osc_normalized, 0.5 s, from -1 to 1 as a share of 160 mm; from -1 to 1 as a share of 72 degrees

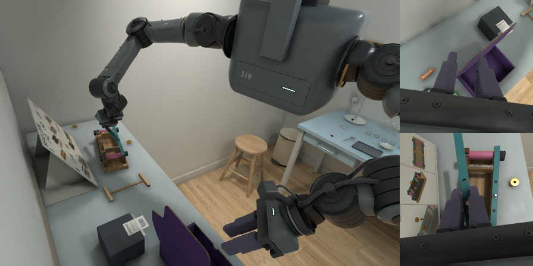R 235 -638 182, -13 -64 -76, -98 20 0, 13. L 446 149 349, 35 -61 -71, -86 -50 0, 30. Base. Camera 745 262 765, -69 -50 -52, -64 76 10

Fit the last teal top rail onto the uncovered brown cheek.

[0.070, -0.234, -0.395, 0.003, 0.007, -0.166, 0.99, 0.000, 0.000, 0.000, 0.000, 0.000, 0.000, 0.37, 0.000, 0.000, 0.000]
